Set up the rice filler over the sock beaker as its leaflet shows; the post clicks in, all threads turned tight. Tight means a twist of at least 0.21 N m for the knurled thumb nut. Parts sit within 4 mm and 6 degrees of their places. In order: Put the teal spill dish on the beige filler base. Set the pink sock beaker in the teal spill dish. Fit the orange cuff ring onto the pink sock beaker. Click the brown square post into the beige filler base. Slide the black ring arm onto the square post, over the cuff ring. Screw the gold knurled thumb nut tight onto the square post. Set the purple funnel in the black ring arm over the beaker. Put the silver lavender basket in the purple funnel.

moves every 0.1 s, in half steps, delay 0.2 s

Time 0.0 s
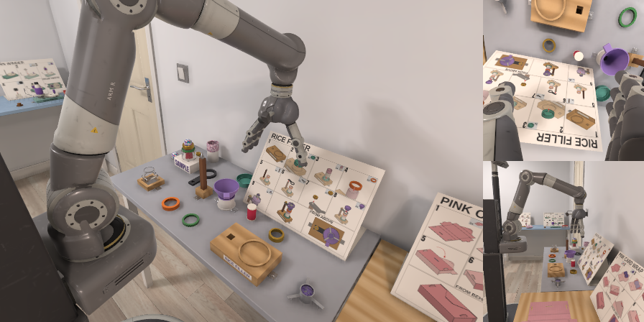C530 R527597432500600500417500556152t500408676i530590678m500590678r470590678e449500380

hold
R500496500
R500484500e500484500
R500468500e500466500
R500454500e500458500
R500450500e498458499
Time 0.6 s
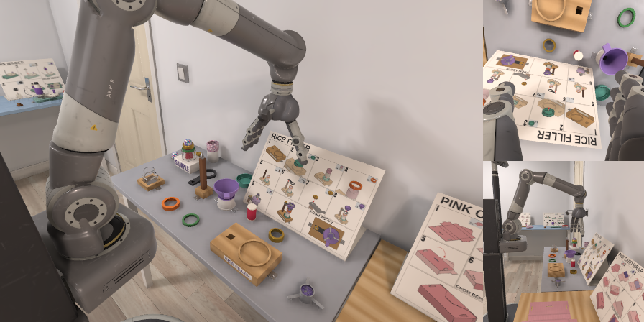C530 R528594432500600500417500556152t500408676i530590678m500590678r470590678e448499379

R500452500e498458499
R500458500e500458500
R500460500e500458500
R500458500e500458500
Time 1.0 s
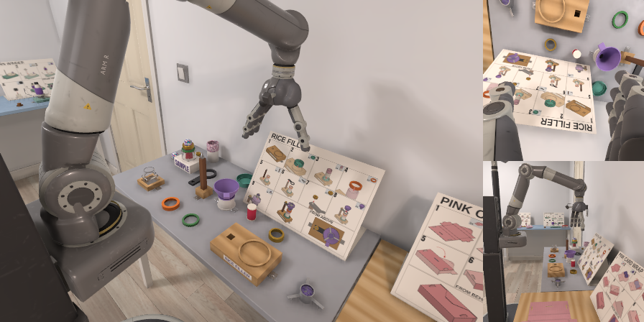C530 R527584432500600500417500556152t500408676i530590678m500590678r470590678e448489379

R500458500e500458500
R500464500e502460501
R500476500e503462502
R500488500
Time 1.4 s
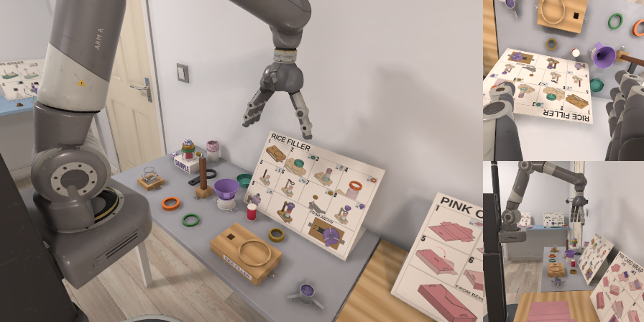C530 R528574432500600500417500556152t500408676i530590678m500590678r470590678e448480379

hold
hold
hold
hold
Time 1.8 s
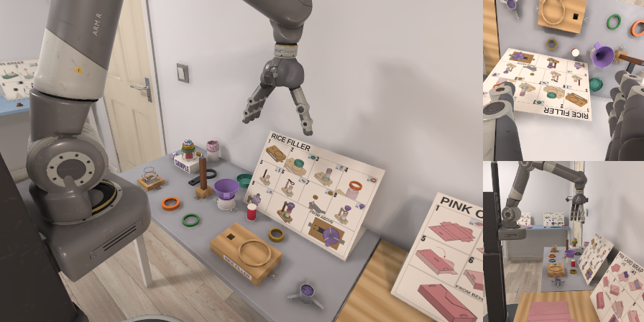C530 R527572432500600500417500556152t500408676i530590678m500590678r470590678e449475380

R498476499t500504500i500496500m500496500r500496500
R496450499t500512500i500488500m500488500r500488500
R487420501500498500500i500489500m500489500r500489500
R476400503t500510499i500490499m500490499r500490499
R458394507500496500500t500508499i500490499m500490499r500490499
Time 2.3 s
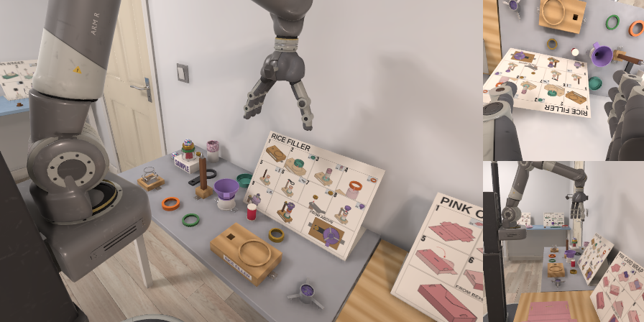C530 R527567432500600500417500556148t500413677i530584679m500584679r470584679e447474379

R441402510500492500500t500507500i500489500m500489500r500489500
R421416517499488502500t500506500i500489500m500489500r500489500
R407438527499484502500t500507500i500495500m500495500r500495500
R400470539499480502500t500508500i500495500m500495500r500495500
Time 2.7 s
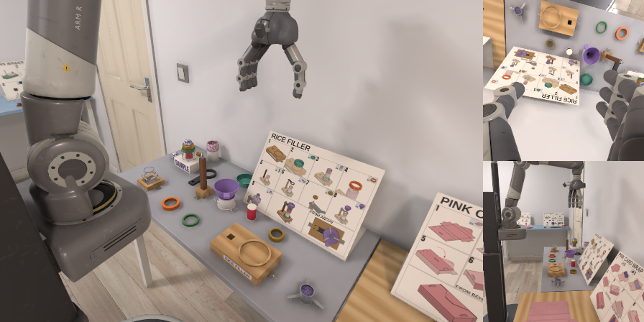C530 R519545433501600501415500552122t500424676i530570678m500570678r470570678e438471374

R399500551499478502500i500499500m500499500r500499500
R414530561499476502500t500503500i500495500m500495500r500495500
R434556571499474502500t500500499i500499500m500499500r500499500
R459576574499476502500t500503500i500498500m500498500r500498500
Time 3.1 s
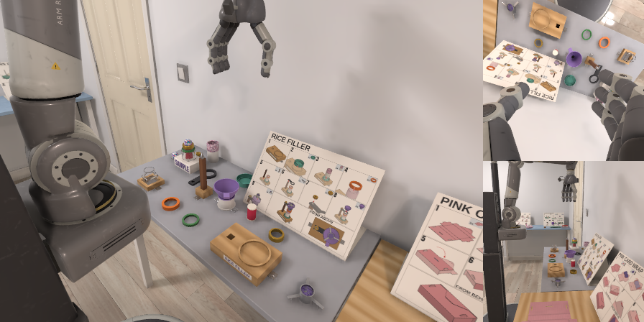C530 R497537441501600500408500540108t500432676i530563678m500563678r470563678e429469369

R479588574502478501500t500513500i500494500m500494500r500494500
R496594571502480501500t500503500i500501500m500501500r500501500
R508596567502482501500
R521600564503484500500
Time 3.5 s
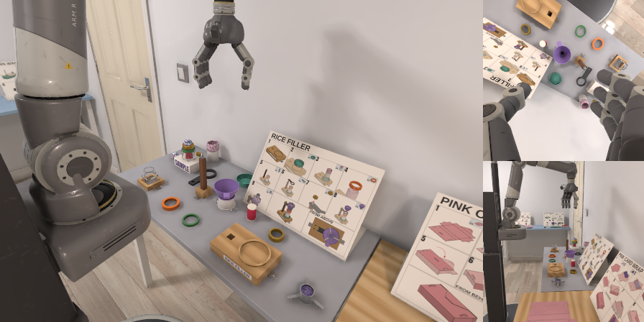C530 R487553457500600499402500522101t500436676i530560678m500560678r470560678e432471376

R528600560503486500500
R530600554503488500500
R533602551503488500500
R535604547503490500500
